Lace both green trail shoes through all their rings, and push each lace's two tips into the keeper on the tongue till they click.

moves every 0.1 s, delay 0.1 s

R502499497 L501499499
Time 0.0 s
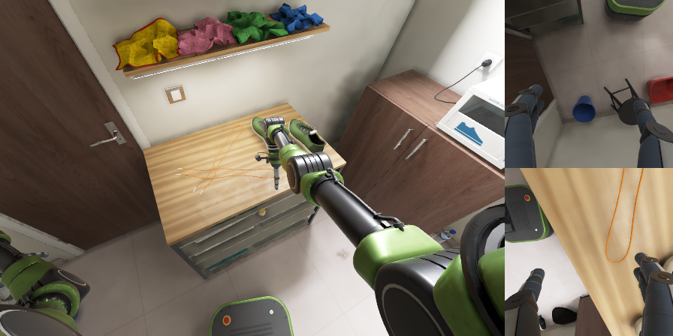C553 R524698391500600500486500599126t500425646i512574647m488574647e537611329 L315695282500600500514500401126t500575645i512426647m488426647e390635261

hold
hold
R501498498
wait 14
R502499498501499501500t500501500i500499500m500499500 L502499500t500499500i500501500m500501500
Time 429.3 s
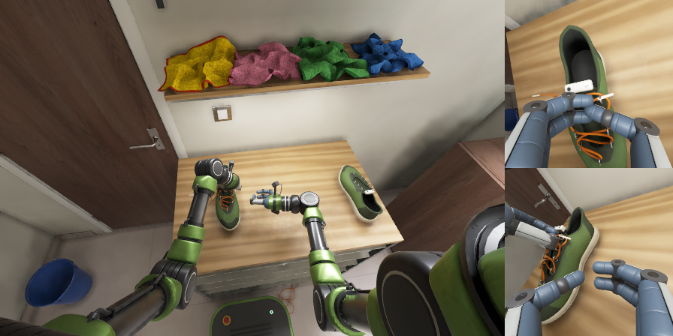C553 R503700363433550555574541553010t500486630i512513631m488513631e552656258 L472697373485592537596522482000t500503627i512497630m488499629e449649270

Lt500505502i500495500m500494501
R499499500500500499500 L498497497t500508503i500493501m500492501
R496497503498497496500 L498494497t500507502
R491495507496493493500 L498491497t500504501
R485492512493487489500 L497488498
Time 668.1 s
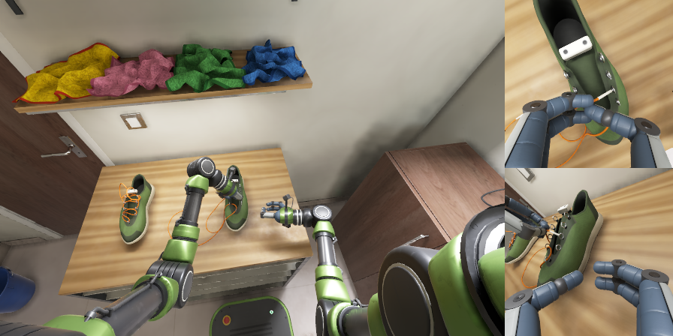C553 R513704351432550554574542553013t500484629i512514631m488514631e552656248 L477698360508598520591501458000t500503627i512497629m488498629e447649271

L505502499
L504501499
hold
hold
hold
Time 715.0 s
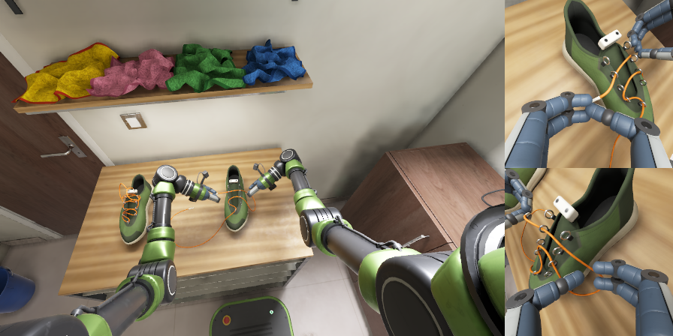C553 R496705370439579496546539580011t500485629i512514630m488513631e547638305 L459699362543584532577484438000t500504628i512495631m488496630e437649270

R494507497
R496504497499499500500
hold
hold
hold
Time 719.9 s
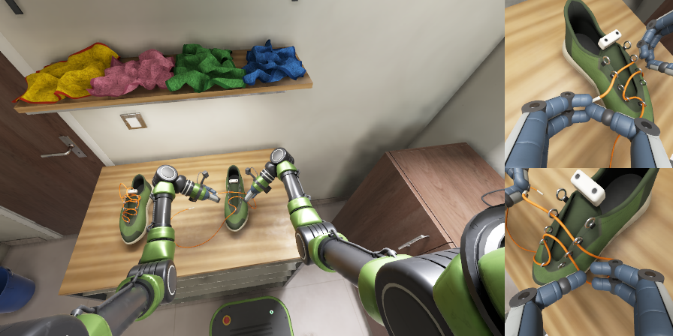C553 R496703362458591497552527581007t500487629i512512630m488512630e544645294 L459699362543584532577484438000t500504628i512495631m488496630e437649270

hold
hold
hold
R501497499502501500500 L496500495500499501500
R503493499506502500500 L490501489498498503500
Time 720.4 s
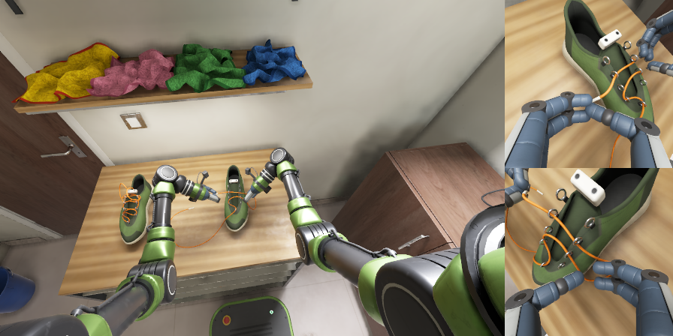C553 R496703362458591497552527581011t500485629i512514630m488513631e544645294 L459699362543584532577484438000t500504628i512495631m488496630e437649270

R506489498509505502500 L479502479497495506500
R509487497511509505500 L468504469496493510500
R511487496512514510500 L457506459496490515500
R513489495512519515500 L449507451497487518500
R515490494511523520500 L445508447497485520500
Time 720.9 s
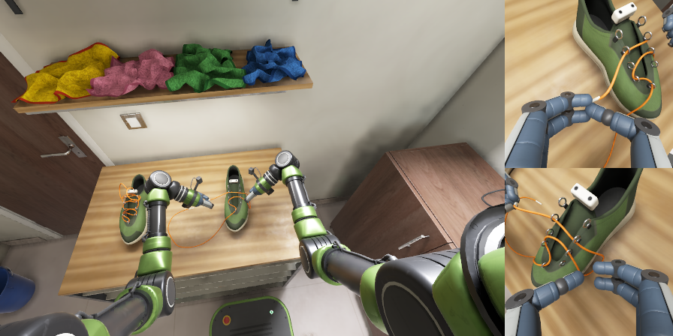C553 R498700362454588511558521578011t500485629i512514630m488513631e547649284 L450701354533589531582489444000t500504628i512495631m488496630e437652261

R517492495511524523500 L442509445497485520500
R519497496510524525500 L441509444497485519500
R522503497510522526500 L441509444496485519500
R524508498510519525500 L443509446496485518500
R524511499509516521500 L446509450496486517500
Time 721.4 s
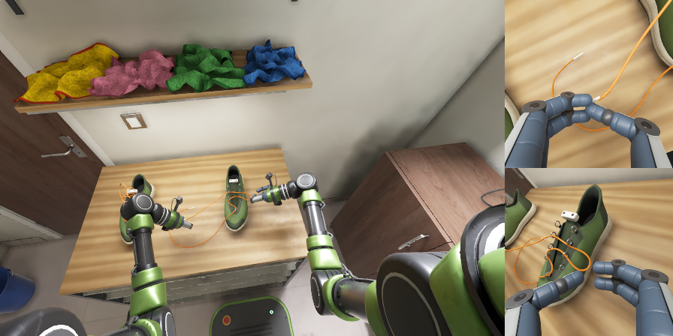C553 R504697362438567540573531561011t500485629i512514630m488513631e552655265 L426705333502595531592511463000t500504628i512495631m488496630e440656242

R519510500507512515500 L454508457497488515500
L463506466497491512500
R505502500502503504500 L477505479498497509500
L491504492498507507500
L503504505499519507500
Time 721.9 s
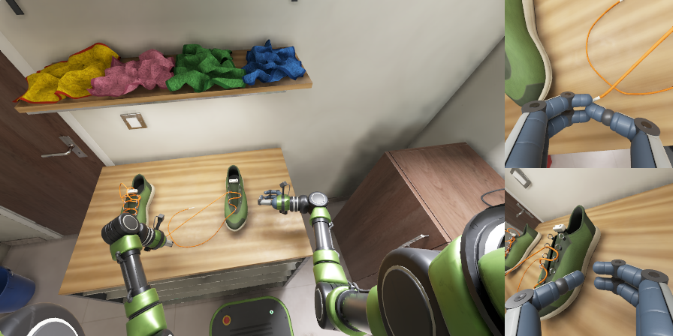C553 R511700363433550555574541553011t500485629i512514630m488513631e553656259 L407708317479594526593527476000t500504628i512496631m488496630e445656232

L512506515500532510500
L519507522500541513500
L523508525500548515500
L526509527498552516500
L526509528496554516500
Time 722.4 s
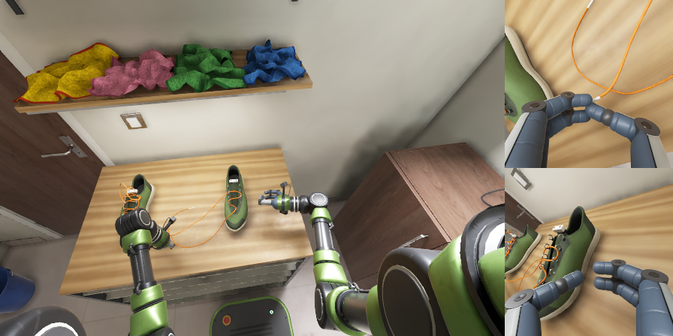C553 R511700363433550555574542553011t500485629i512514630m488513631e553656259 L411710323479591535570539440000t500504628i512496631m488496630e443656234

L526509530494554516500
R500500499 L526509530491554515500
L526508532488553514500
L526508533485553513500
L527508536482551511500
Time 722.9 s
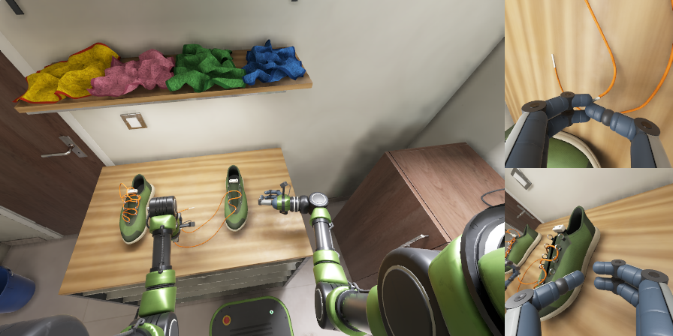C553 R511700363433550555574542553011t500485629i512514630m488513631e553656259 L422714335488591540500540408000t500504628i512496631m488496630e441656244

L527508538479550509500
L529508545478548507500
L532509553479547505500
L533509557482542503500
L530509554486535501500
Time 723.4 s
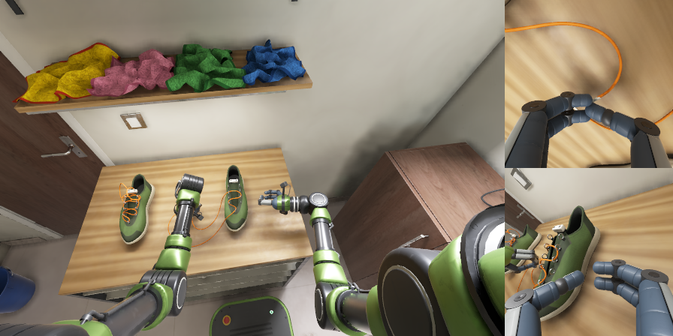C553 R511700363433550555574542553011t500485629i512514630m488513631e553656258 L433719352497598518435512425000t500504628i512496631m488496630e444649269

L524510543491525500500
L517511530494515499500
L510510517
hold
hold
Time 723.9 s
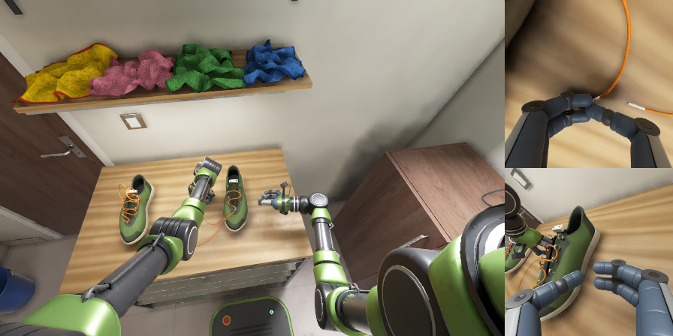C553 R511700362433550555574542553011t500485629i512514630m488513631e553656258 L443723369500600504413502450000t500504628i512496631m488496630e449633295

L500500499500500500500
hold
hold
hold
hold
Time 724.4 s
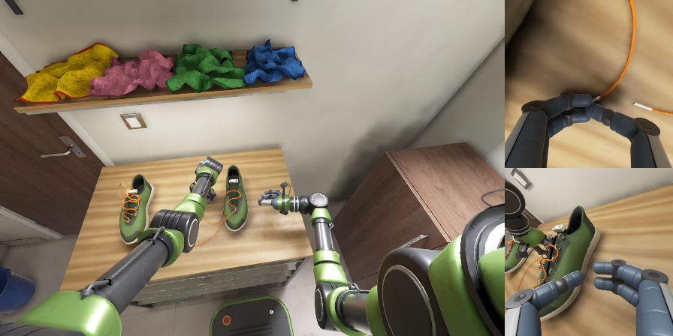C553 R511700362433550555574542553011t500485629i512514630m488513631e553656258 L443724369501600504413502451000t500504628i512496631m488496630e450631298

Lt500501500i500499499m500499500
Lt500507501i500494500m500493500
Lt500511501i500491500m500490500
Li500491500
hold
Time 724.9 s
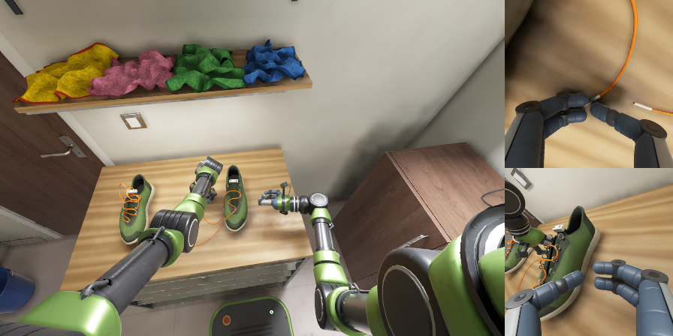C553 R511700362433550555574542553011t500485629i512514630m488513631e553656258 L443724369501600504413502451005t500512629i512489631m488489630e450631298

hold
Li500499500
Lm500499500
hold
L500498499
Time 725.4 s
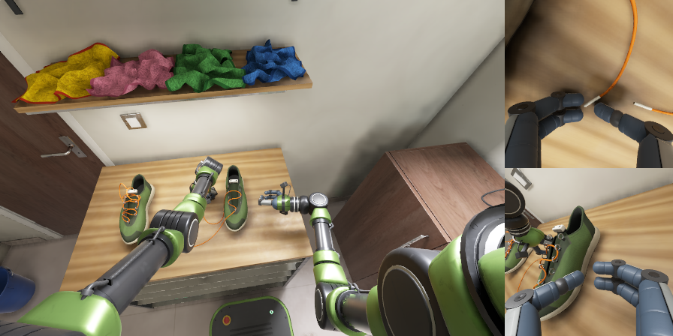C553 R511700362433550555574542553011t500485629i512514630m488513631e553656258 L443724369501600504413502451012t500515629i512485631m488486630e450631298

L500492499
L500486499500498499500
L499484497499490499500
L498485495499480498500
L498488494498468497500
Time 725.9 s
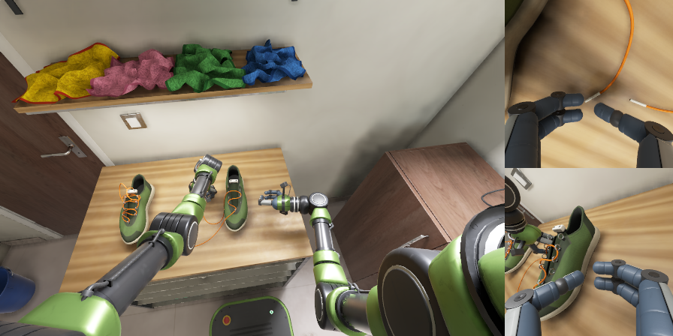C553 R511700362433550555574542553011t500485629i512514630m488513631e553656258 L443720369501600503416503446013t500515629i512485631m488485630e449632297

L498491492498459496500
L497493491497450495500
L496494490497444494500
L496494489495440493500
L496494489493438494500
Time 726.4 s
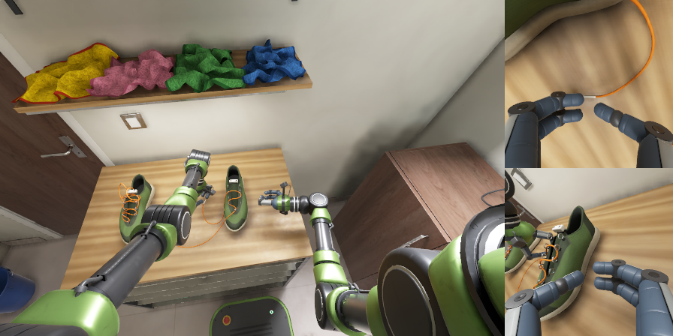C553 R511700362433550555574542553011t500485629i512514630m488513631e553656258 L443718367505600503465505406013t500515629i512485631m488485630e445628301

L497494489490438496500
L497494489488438499500
L498494489487438502500
L498494489487439505500
L498495489490438507500
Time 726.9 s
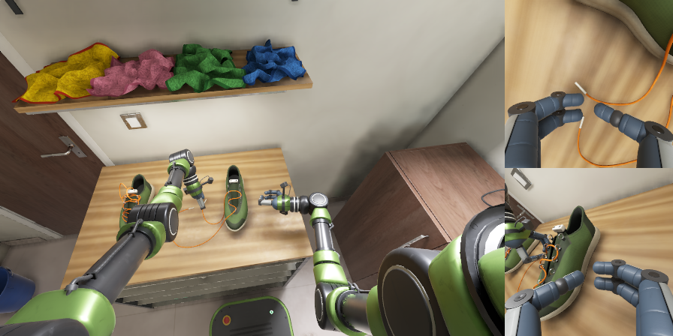C553 R511700362433550555574542553011t500485629i512514630m488513631e553656258 L442716363508600496549492413013t500515629i512485631m488485630e437628302

L498495488494438508500
L498495487498438508500
L499494486501437507500
L499494487503437505500
L499494487503437504500
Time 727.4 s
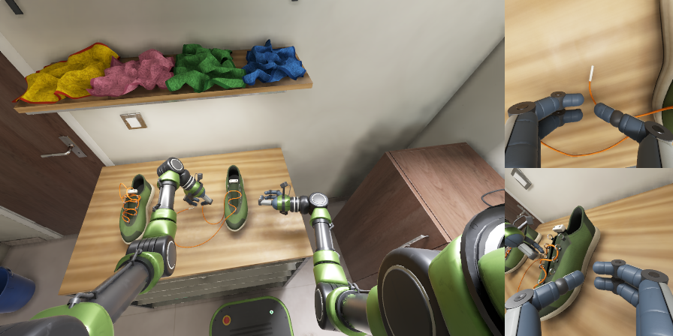C553 R511700362433550555574542553011t500485629i512514630m488513631e553656258 L440714359502600494598497482013t500515629i512485631m488485630e435642284

L499495489504441503500
L499495490503446502500
L499496492503456501500
L500497494503467501500
L500498496502480501500
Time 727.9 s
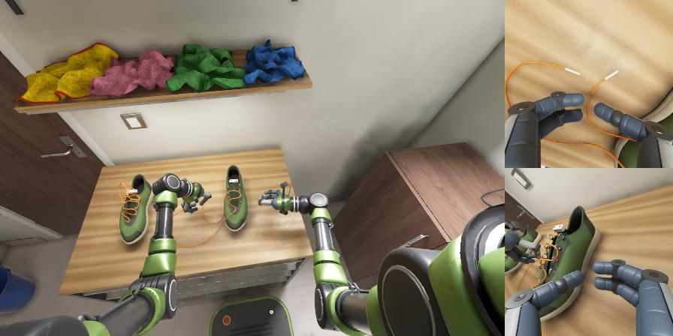C553 R511700363433550555574542553011t500485629i512514630m488513631e553656258 L440712356500600499584500555013t500515629i512485631m488485630e438652263

hold
hold
hold
hold
L502506503500493500500t500498500i500503500m500503500
L505513508500486500500t500497499i500502499m500502499
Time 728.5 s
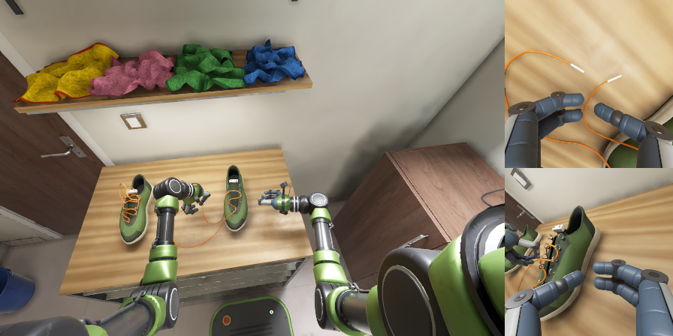C553 R511700363433550555574542553011t500485629i512514630m488513631e553656258 L440712355500600500576500565013t500515629i512485631m488485630e439653258

L507519514500479500500t500498500i500502500m500502500
L508522516500476500500t500497498i500502499m500502499
L507522514501480500500t500501501i500500501m500499501
L505520510501485500500t500498499i500502499m500502499
L502517505t500501502i500500501m500500501
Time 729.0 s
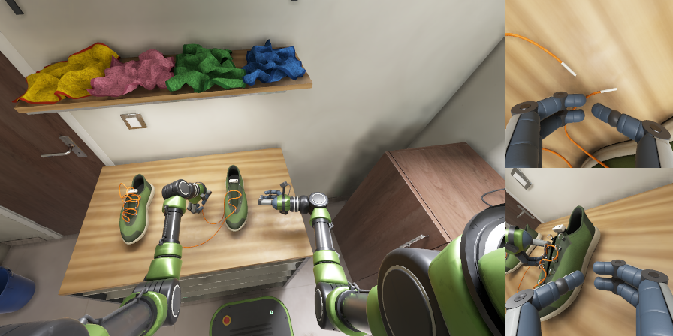C553 R511700363433550555574542553011t500485629i512514630m488513631e553656258 L442720360500600499557501582007t500512628i512488630m488488630e440652261

L501514502t500501501
L500510499t500501501
hold
hold
hold
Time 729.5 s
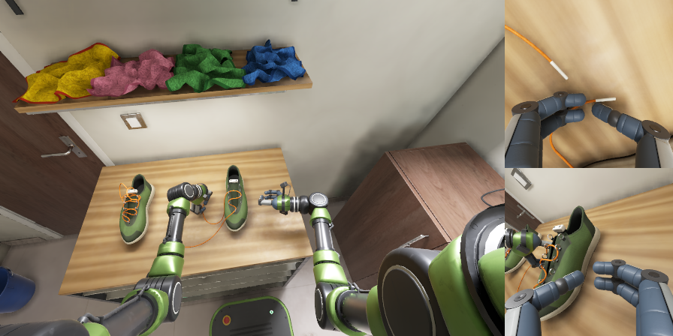C553 R511700363433550555574542553011t500485629i512514630m488513631e553656258 L443725362500600500551500586007t500512629i512488631m488488631e440652262

Lt500497501i500505500m500504500
Lt500496501m500505500
Li500506500m500505500
Lt500496501i500506500m500505500
Lt500496501i500505500m500505500
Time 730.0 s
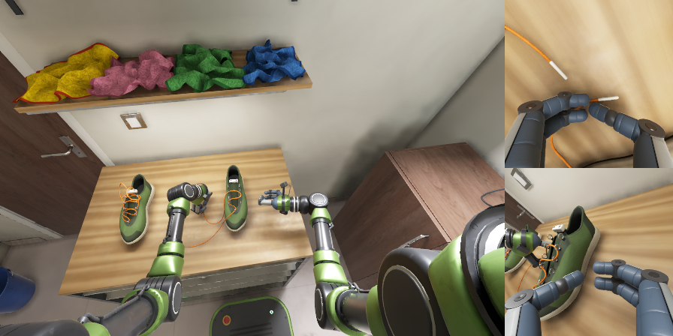C553 R511700363433550555574542553011t500485629i512514630m488513631e553656259 L443725362500600501551500586000t500508629i512493631m488492631e440652262

Lt500496501i500505500m500505500
Lt500496501i500504500m500505500
Lt500498500i500501499m500502499
Lt500496497i500505497m500504497
Lt500491494i500509495m500508495
Lt500489492i500511493m500510494
